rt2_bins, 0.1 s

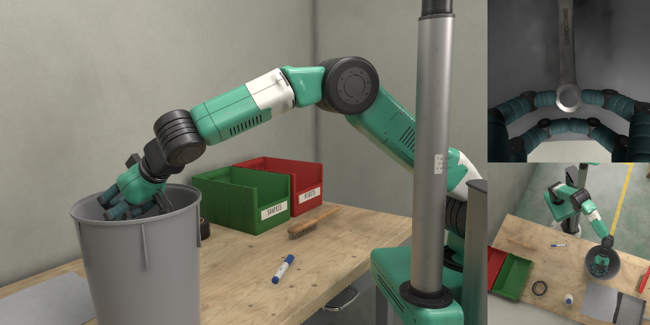R 91 722 229, 47 60 -64, -79 61 0, 23, tips 18 -19 131, 18 20 131, -18 6 130, -18 -6 130. Camera -724 483 488, 98 -3 -21, -4 -100 -6

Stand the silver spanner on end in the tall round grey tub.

0 128 128 128 128 128 128 200 128 126 127 128 130 128 128 130 128 128 126 128
